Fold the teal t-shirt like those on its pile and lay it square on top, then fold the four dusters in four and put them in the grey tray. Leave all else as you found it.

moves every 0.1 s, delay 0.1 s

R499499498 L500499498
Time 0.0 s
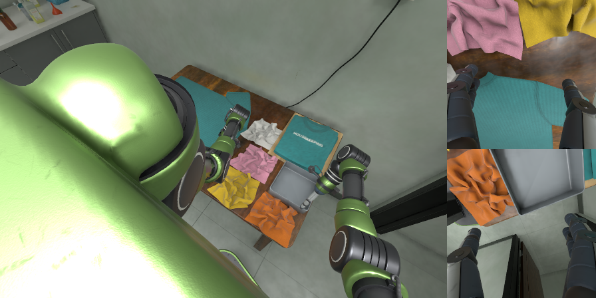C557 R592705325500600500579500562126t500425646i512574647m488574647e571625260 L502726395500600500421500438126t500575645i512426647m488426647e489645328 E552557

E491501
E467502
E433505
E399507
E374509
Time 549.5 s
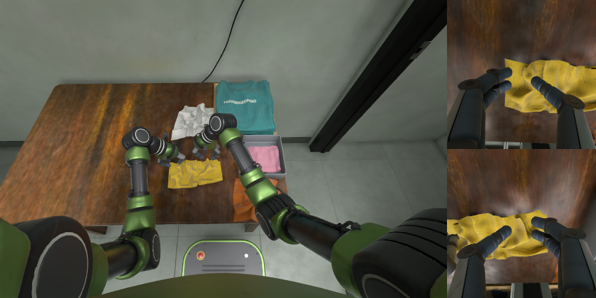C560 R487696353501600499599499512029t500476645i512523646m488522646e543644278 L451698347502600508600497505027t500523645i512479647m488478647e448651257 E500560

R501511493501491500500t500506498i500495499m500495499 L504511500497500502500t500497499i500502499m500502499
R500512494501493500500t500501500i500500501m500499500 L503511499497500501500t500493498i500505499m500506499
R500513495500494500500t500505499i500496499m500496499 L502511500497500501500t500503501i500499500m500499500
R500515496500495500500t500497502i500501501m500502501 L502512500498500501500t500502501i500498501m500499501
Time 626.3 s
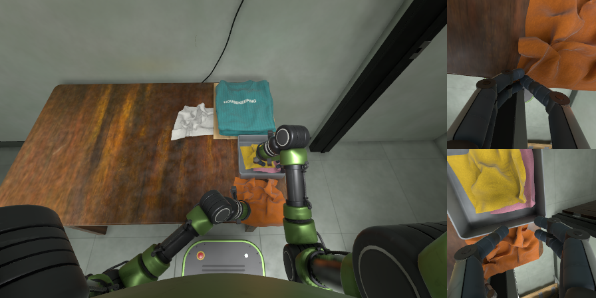C560 R551679337525596510597476492040t500471645i512528646m488528647e560652250 L517701292500600508600500505000t500507646i512496647m488496647e433650230 E500560

hold
hold
hold
hold
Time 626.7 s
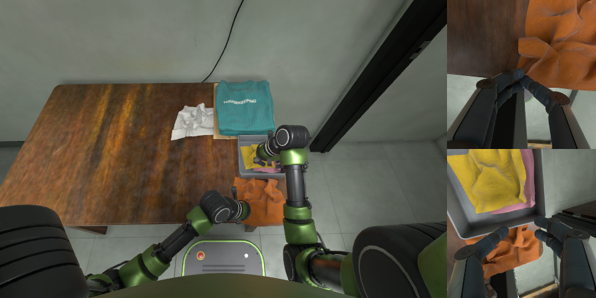C560 R551679337525596510597476492040t500471645i512528646m488528647e560652250 L517701292500600508600500505000t500507646i512496647m488496647e433650230 E500560

R499500496 L496500500500501500500
R498500493 L493500502
R497500488500501501500 L489500504500502500500
R497500484 L486499505500503500500
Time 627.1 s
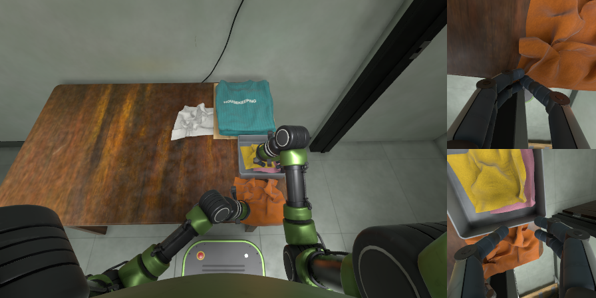C560 R551680337525596510597476492040t500471645i512528646m488528647e560652249 L516701292500600508600500504000t500507646i512496647m488496647e433650230 E500560

R496501480500502502500 L482499507
R495501478 L480500508499504500500
R495502477500502502500 L479500509499504500500
R494502477500501502500 L479500510500504500500
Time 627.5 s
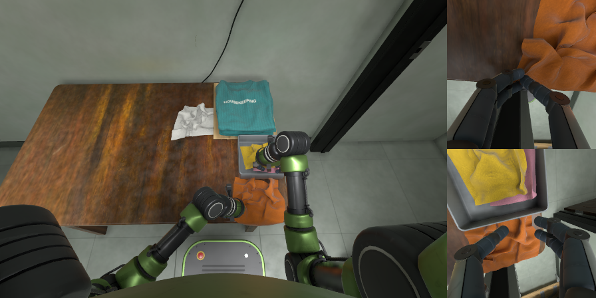C560 R550680331524597509597477491040t500471645i512528646m488528647e560652244 L511701294500600508600499502000t500507646i512496647m488496647e433649227 E500560

R495503477500501502500 L479499510500504501500
R494503477500501503500 L479499510500504501500
R494504477500502503500 L480499511500504501500
R494503478500502503500 L480500511500504500500
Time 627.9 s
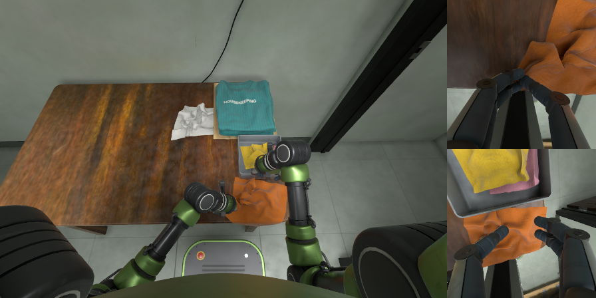C560 R548681324522597509597479490040t500471645i512528646m488528647e561652237 L504701298500600507600500497000t500507646i512496647m488496647e435649225 E500560

R494504478499502502500 L480500512500504500500
R495505478499502502500 L480500512500504501500
R495506478499502503500 L480500512500505501500
R495506478 L481500513500505501500
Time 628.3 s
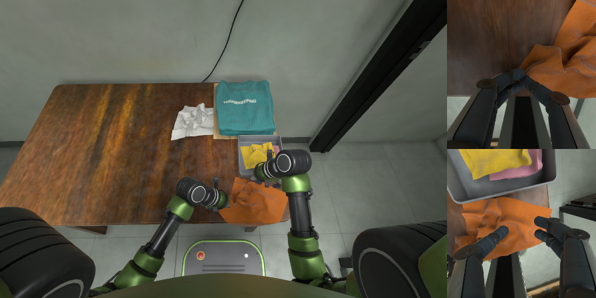C560 R546682318519598508598482488040t500471645i512528646m488528647e562651229 L498701301501600507600500493000t500507646i512496647m488496647e438649223 E500560

R494506478499502503500 L481501513500505501500
R494507478499502503500 L481501513499504501500
R494508479499502503500 L482501512500504501500
R495507481500501503500 L484500512500504501500
